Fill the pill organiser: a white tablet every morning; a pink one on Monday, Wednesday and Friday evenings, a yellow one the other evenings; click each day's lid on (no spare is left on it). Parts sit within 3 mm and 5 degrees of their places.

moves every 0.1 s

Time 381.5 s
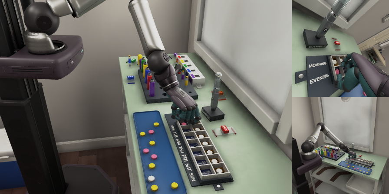C531 R532639432496599486581495441013t516527606i517567607m506544572r490541563l478539558e481528511

Rt501498501i500499500r500499503l501500502
R498496501t501501500i500497499m500500499r500499501l500501499
R498490501m500500497r500500498l500500498
R495485499t501501500
R487484496501501499500t501499501i500502501m500500502r500500502l500500502
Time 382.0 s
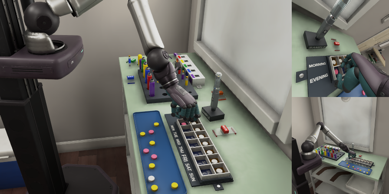C531 R531636432496599486581495442011t517528606i518564606m507544571r490541562l479539557e481526511

R473489491506500496500t500499501r500499503l500500502e498497501
R457494485514499490500e506506493
R444497480521498485500r500500501l500500501
R436498477525498481500
R439505478525498481500
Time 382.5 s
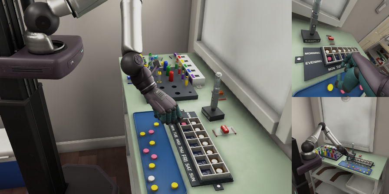C531 R516635428508600503581496442013t517527606i518567608m506544574r490540566l478539560e483527506

R447517482522498483500
R461525487517498487500
R476525493
R488519497
R495512499
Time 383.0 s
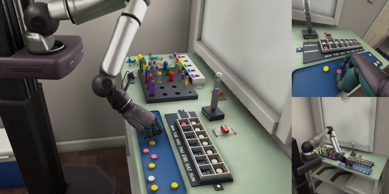C531 R502642424524594524582495442013t517527607i518567608m506544574r490540566l478539560e492538485

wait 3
R499500500
hold
hold
R499500500501500500500t500505500i500495500
hold
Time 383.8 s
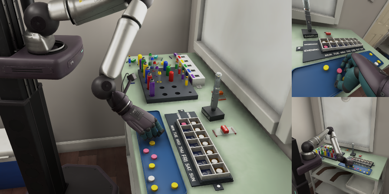C531 R502643424524594525582495442012t517528607i518566608m506544574r490540566l478539560e493540484

Ri500495500
Ri500495500
Rt500501500i500495500
Rt500497500i500495500
Rt500499499i500499499l501500499
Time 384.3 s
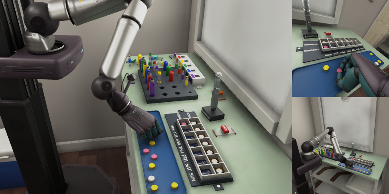C531 R502643424524594526582495442005t517531607i518560608m507544574r490540566l478539560e493540483

R499498500t500501498i500499498m500500497r500500497l501500497
R500487500499500501500i500499498
R504475499496500503500t501503499i501497499m500500497
R519468495490501507500m500500497r500500497l500500498
R538468490484502511500t500501500m500500497
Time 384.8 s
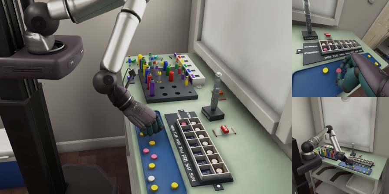C531 R504638423521595522582495442005t518532606i519560608m507544570r491540562l479539557e491534487

R556476485479502515500i500497499r499501498l500501498
R567486482476502516500
R570497480476502516500t500501499
R567507481477502514500
R551513485483502510500
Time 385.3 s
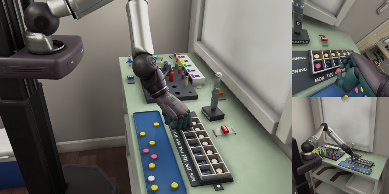C531 R526634416501600495581496442005t518532606i518559608m507544568r490541560l479540555e486530500

R532517491t500502499i501497498
R515514495t500503499i501496498m500500499r500501499
R505510498t500502499l500500499
hold
hold
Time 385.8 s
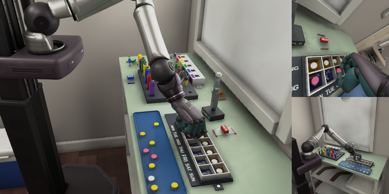C531 R534639413496599486581495441004t518532607i518559608m507544567r490542560l478540554e488534499

Ri500497499r500500501l501500501
Rm500500501
hold
hold
Rt500501500i500498499
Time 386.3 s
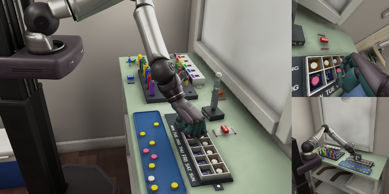C531 R534639413496599486581495441004t517533606i518560609m507544568r490542561l479540555e488534499

Rt500499500i500499500m500500499
Rt500497501i500502500
Rt500495502i499505500
R499500499t500493501i499508499m500500502r500499501l500500501
Rt500492501i499506499m500500504r500500502l500499502
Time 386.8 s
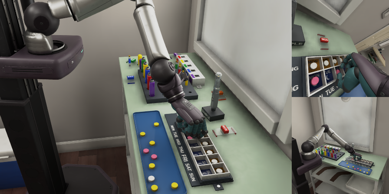C531 R534639413496599486581495441009t517530607i517564608m507544568r490542561l479540555e488534499

Rt500492501m500500505r500500502l500499503
Rt500494500i500501500m500500504r500500502
Rt500494501m500500503r500500502l500500502
R498500501t500498501i500499500r500499503
R498496501t501501500i501497499m500500499r500499500l501500500
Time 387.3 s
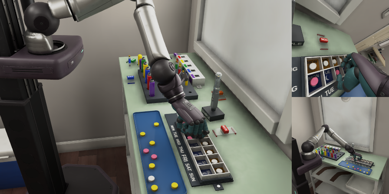C531 R534639413496599486581495441013t517527606i517567607m507543574r490541565l478539559e488534499

R498490501m500500497r500500497l501500497
R493486498501501499500t501501500r500500497
R483484493502504498500t500499501i499502501m499500502r500500502l500500502
R469488488505512496500r500500502l500500502
R457493483509522492500r500500502
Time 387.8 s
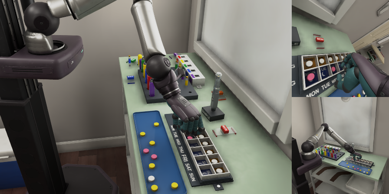C531 R529634411498599489577495436013t517527606i517566608m506543574r490541565l479539558e487530499

R449496481512532487500m500500501r500500502l500500501e499487487
R446498479513537484500e500490487
R444500480512540481500e501495489
R443500480511541480500e503504494
R444506482508539480500e506522504
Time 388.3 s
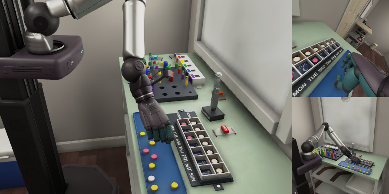C531 R509634404518598501535495407013t517527606i517567608m506543574r490540566l479539559e487527495

R447516483506537481500e509545512
R458524486503529484500e510559518
R473527491e507562517
R486522495500509495500e503551516
Re500534513
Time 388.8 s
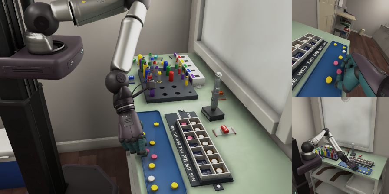C531 R497642400534594497504495400013t517527606i517567608m506543574r490540566l479539559e490546500

R497507499
hold
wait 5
R499500499
hold
R499500498
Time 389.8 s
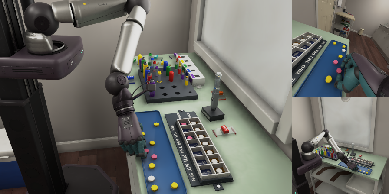C531 R497643400534594497504495400013t517527606i517567608m506543574r490540566l479539559e490551502

hold
hold
hold
hold
R500500500t500505500i500495500e499505503
R500499501e498507505
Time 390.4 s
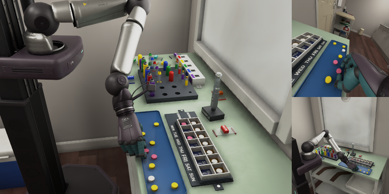C531 R497644400534594497504495400010t517529607i517565608m506543574r490540566l479539559e490551502

hold
R500499500500500499500i500495500
Rt500501500i500495500
Rt500498500i501495500
Rt500499499i500499499
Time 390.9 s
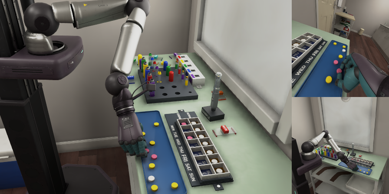C531 R497643400535594497504495400005t517531607i518559608m506543574r490540566l479539559e490553503

R499498500t501502498i501498498m500500498r500500498l500500499
R500487499500498501500i500498498m500500497r500500497l501500497e499492502
R503475499500494503500t500503499i500497499m500500497e498482500
R518468496499483509500m500500497r500500497
R535468494497473515500i501496498m500500497r500500497l500500498
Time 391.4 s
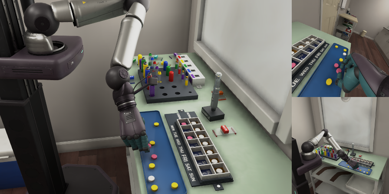C531 R500637400530595499514495401004t518532606i518560608m506543570r490540563l479539556e489549504

R551477492495465519500m500500497e503476483
R560486491492461520500e504483481
R564493491489460520500m500501498r500501498l500501498e505498483
R566497491487460519500e506510485
R566503492486462517500e507523486
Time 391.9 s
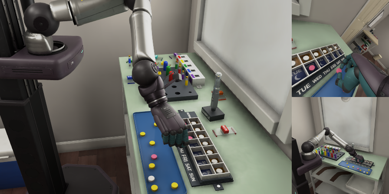C531 R522633396504600496562495421005t518532606i518560608m506544567r490541560l479540554e491544497

R562510493487466514500e507529487
R546516495490475509500e506530488
R528519497e504525492
R513515498
R505510499
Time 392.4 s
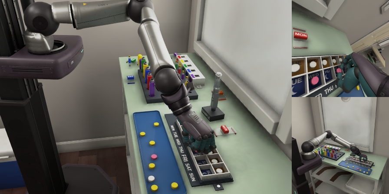C531 R537638394496599486581495441005t518532606i518560608m506544567r490541559l479540554e493553493

hold
hold
hold
hold
Rt500501499i500497498
Rl500500501
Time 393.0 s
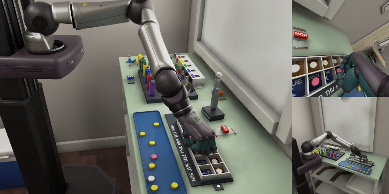C531 R537639394496599486581495441005t518532606i518560608m506544567r490541559l479540554e493554493

Rm500500501r500500501
hold
hold
Ri500498500
Rt500500501i500499500m500500499r500500499
Rt500497500i500502500
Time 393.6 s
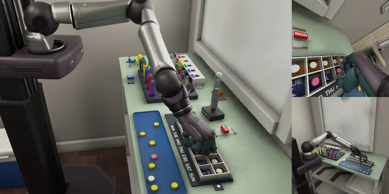C531 R537639394496599486581495441005t517532606i518560608m506544567r490541560l478540554e493554493

Rt500495501i500505499
Rt500493500i499507499m500500502r500500501l500500501
Rt500493501i499505500m500499505r500500503l501499502
Rm500500505l501498503
Rt500496501m500500505r499501503l501499503
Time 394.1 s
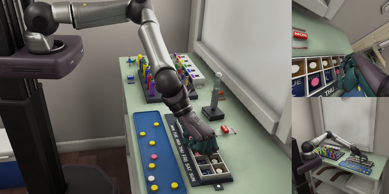C531 R537639394496599486581495441013t517527606i517566608m506544571r490541562l479539557e493554493

Rt500496501m500500503r500500502l500500502
R498500500t500497501r500499503l500500502
R498496501t500501500i500498499r500499502l500500501
R498490501i500497499m500500497r500500498l500501498
R493486503t500501500l501500497
R484484506502500499500t501500501i500502501m500500501r500500501l500500501
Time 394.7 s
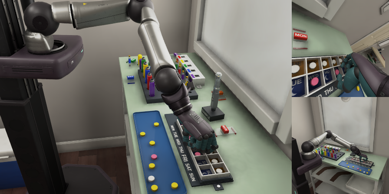C531 R537637394496599486581495441011t517528606i518564607m506543571r490541563l479539557e493552493

R468488511507501496500t500499501m500500502r500500502l500500502
R450493517514503490500l500500502e498487503
R437497522520505485500m500500501r500500501l500500501
R430499524523506482500m500500501
R431504524523506481500
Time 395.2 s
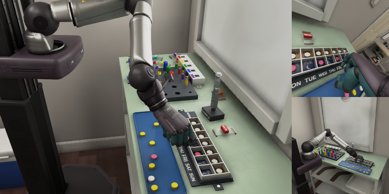C531 R520634402508600503578495437013t517527607i518567608m506543574r490541565l479539559e492547494

R436516522521505482500
R450524518516504485500
R468527511e506520476
R484522506e503519485
R494514502503500498500e502513492
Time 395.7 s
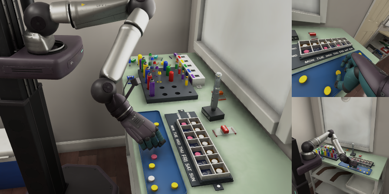C531 R503642409526594521573494432013t517527607i518567608m506543574r490541566l478539559e494550484

hold
R499502500501500500500
hold
R499500500
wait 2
Rt500505500i500495500
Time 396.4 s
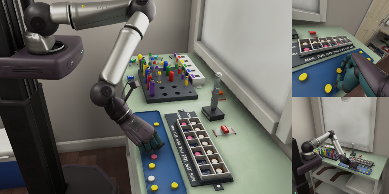C531 R502643409527594522573495432013t517527607i518567608m506543574r490541566l478539559e494552483

hold
Ri500495500
Ri501495500
Ri501495500
Rt501498500i501495500
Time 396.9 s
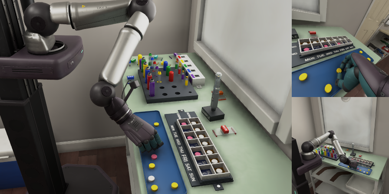C531 R502643409527594522573495432005t517532607i518560608m506543574r490541566l478539559e494552483

Rt501499499i500499499
R499497500t501502498i500498498m500500498r500500499l501500499
R500487501499500501500t500504498i500497498m500500497r500500497l501500497
R504475502497499503500m500500497
R519468509491497508500m500500497r500500497
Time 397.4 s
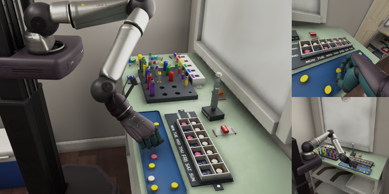C531 R503639409525595521574495433004t518532606i518559608m506543571r490540563l479539557e494549484

R535468517485496513500t500502499m500500497r500500497l500500498
R553477526480495517500m500500497
R563486531477495518500
R566498532477495517500m500501498r500501498l500501499e475497561
R563507530478495515500
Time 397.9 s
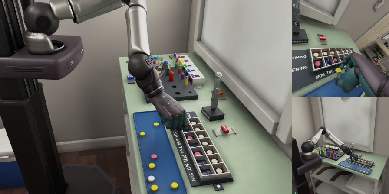C531 R523634418502600497579496439004t518532607i518559608m506544567r490541560l479540555e486541508

R547514523484496510500
R530517514
R513514506
hold
R501503500
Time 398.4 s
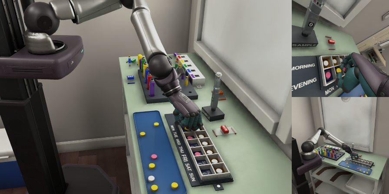C531 R533639422496599486581495441005t518532607i518559608m506544567r490541559l479540554e484544515

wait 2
R499500499
hold
Rt499501499
Rr499500500
Rm500499501r499500501
hold
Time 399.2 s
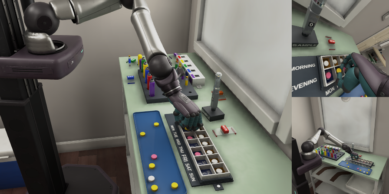C531 R533639423496599486581495442005t518532607i518559608m506544567r490541559l479540554e484545515

hold
Rt500500499i501498499
Rt501500500i500499500m500501499r500500499
Rt500498500i500502500
Rt500495501i499505500
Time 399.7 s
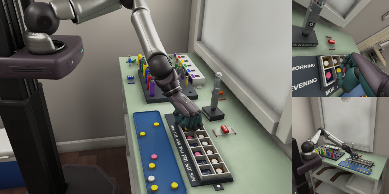C531 R533639422496599486581495441005t518532606i518559608m506544567r490541560l478540554e484545515

Rt499493501i499508500m500500502r500500502l500500501
Rt499493501m500499504r500499504l500500502
Rt500494501m500499505r500499505l500500503
Rt500494501i500502500m500500505r500499504
Rr500500502
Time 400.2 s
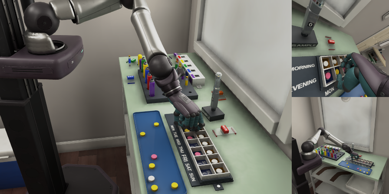C531 R533639422496599486581495441013t517527606i517566608m506543572r490540564l478540557e484545514

Rm500500502r500500502l500500501
R498496500t500497500i500499499l501499502
R498490500t500501500i500497499m500500498r500500499l501499500
R494486502m500500497r500500497l501500498
R489485505m500500497
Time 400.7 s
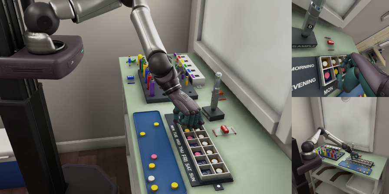C531 R532636423496599486581495442012t517527606i518564607m506544571r490540564l479539557e483543515

R476489509506500496500i500502501m500500502r500500502l500500502
R461493514514499491500m500500502r500500502
R448497518522498485500
R442499520526497481500t501499500m500500502r500500501
R445506518525497481500m500500501
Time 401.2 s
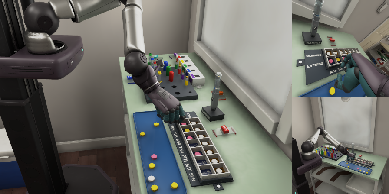C531 R517635430510599508581496442012t517527606i518566608m506543574r490540566l478539560e482542516

R454517515522498483500
R467524511516499487500
R480525506
R489519503
R495512501
